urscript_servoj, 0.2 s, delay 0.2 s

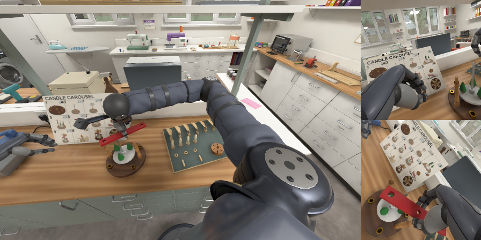R joints 88 36 -85 114 53 -90 82, 540 -105 236, -1 -1 -100, 99 -11 -1, 25, tips 15 26 125, 24 66 125, 6 66 125, -10 43 56, -22 42 51. L joints 64 32 -53 52 122 -61 -41, 685 152 211, -9 -62 -78, -69 60 -40, 5, tips 15 -37 125, 21 -57 126, 4 -57 126, -12 -57 122, -28 -60 109. Torso joints 780. Base. Head -41 43. Camera 113 -55 637, 55 -48 -68, -66 -75 0
servoj([1.5333, 0.6318, -1.4903, 1.9821, 0.9312, -1.5653, 1.4374]) # right
rq_move(189) # right
set_thumb([0.015, 0.026, 0.125]) # right
set_index([0.024, 0.066, 0.125]) # right
set_middle([0.006, 0.066, 0.125]) # right
set_ring([-0.010, 0.043, 0.056]) # right
set_little([-0.022, 0.042, 0.051]) # right
servoj([1.1224, 0.5650, -0.9212, 0.9023, 2.1247, -1.0692, -0.7240]) # left
rq_move(242) # left
set_thumb([0.015, -0.037, 0.125]) # left
set_index([0.021, -0.057, 0.126]) # left
set_middle([0.004, -0.057, 0.126]) # left
set_ring([-0.012, -0.057, 0.122]) # left
set_little([-0.028, -0.060, 0.109]) # left
set_torso([0.780])
set_base([0.000, 0.000, 0.0000])
set_head([-0.7225, 0.7501])

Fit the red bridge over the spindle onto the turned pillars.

servoj([1.5585, 0.4471, -1.4725, 1.8055, 0.9370, -1.7712, 1.6640]) # right
rq_move(229) # right
set_thumb([0.017, 0.044, 0.120]) # right
set_index([0.023, 0.057, 0.123]) # right
set_middle([0.006, 0.058, 0.122]) # right
set_ring([-0.010, 0.043, 0.055]) # right
set_little([-0.021, 0.041, 0.051]) # right
rq_move(241) # left
set_thumb([0.015, -0.036, 0.125]) # left
set_little([-0.028, -0.059, 0.109]) # left
set_base([0.000, 0.000, -0.0002])
set_head([-0.7209, 0.7508])
